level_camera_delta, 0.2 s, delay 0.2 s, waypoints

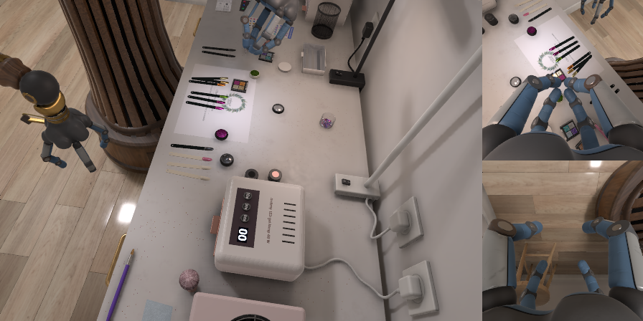R -449 840 550, 0 100 0, 79 0 61, 110, tips 0 -65 179, 64 0 179, 0 64 179, -64 0 179. L 71 570 772, -48 77 -43, -87 -49 8, 15, tips 0 17 179, 17 0 179, 0 -17 179, -17 0 179. Camera 1442, 6 84 54, 100 -7 0

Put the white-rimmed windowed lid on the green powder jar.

R540500490500436500501t500500500i500500500m500500500r500500500 L500500501500500500499t500500500i500500500m500500500r500500500
